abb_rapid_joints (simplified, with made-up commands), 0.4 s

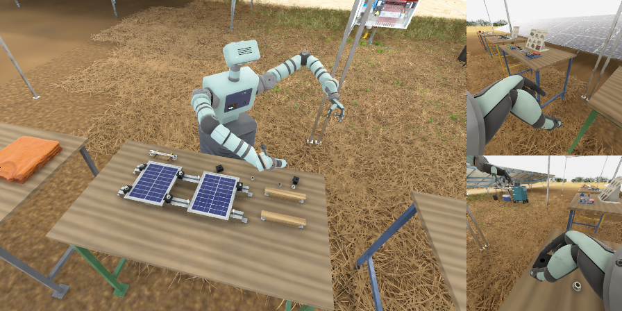R joints 105 46 -111 72 -13 51 130, 560 -25 85, -51 46 -72, 67 74 0, 19, tips 12 17 104, 13 60 105, 5 37 55. L joints 54 114 -53 110 -69 25 -138, 525 399 194, 29 -64 -71, -91 -42 1, 34, tips 13 -7 105, 13 -71 105, 5 -36 63. Torso joints 202. Base. Camera 1137 -714 966, -59 40 -70, 54 84 3
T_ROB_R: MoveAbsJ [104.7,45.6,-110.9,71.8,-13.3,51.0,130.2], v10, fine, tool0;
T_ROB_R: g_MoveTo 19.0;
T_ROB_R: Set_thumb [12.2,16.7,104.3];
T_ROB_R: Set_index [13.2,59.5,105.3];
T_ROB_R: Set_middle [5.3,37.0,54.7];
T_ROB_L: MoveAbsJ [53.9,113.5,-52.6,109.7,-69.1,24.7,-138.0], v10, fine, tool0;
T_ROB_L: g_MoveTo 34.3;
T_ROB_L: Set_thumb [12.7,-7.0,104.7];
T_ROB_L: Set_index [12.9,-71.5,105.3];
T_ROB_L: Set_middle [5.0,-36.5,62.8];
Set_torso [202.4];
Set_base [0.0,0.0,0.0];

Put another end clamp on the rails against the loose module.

T_ROB_R: MoveAbsJ [108.0,63.2,-114.5,86.7,-10.4,40.9,136.8], v300, fine, tool0;
T_ROB_R: g_MoveTo 4.5;
T_ROB_R: Set_thumb [13.9,36.2,99.4];
T_ROB_R: Set_index [15.0,39.7,99.3];
T_ROB_R: Set_middle [5.3,37.0,53.4];
T_ROB_L: MoveAbsJ [53.9,113.4,-52.6,109.6,-69.1,24.7,-138.0], v10, fine, tool0;
T_ROB_L: g_MoveTo 34.7;
T_ROB_L: Set_thumb [12.7,-6.7,104.7];
T_ROB_L: Set_index [12.9,-71.7,105.3];
T_ROB_L: Set_middle [5.0,-36.4,63.1];
Set_base [-0.1,0.1,0.0];
